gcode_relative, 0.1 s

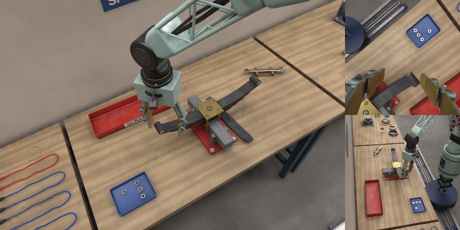R 711 375 242, 1 2 -100, 74 67 2, 104. Base. Camera 224 538 960, 57 -23 -79, -48 -87 -9

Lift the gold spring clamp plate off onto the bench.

G91 G1 X5.0 Y-27.6 Z-0.6 A-0.2 B0.0 C-5.4 S103.7
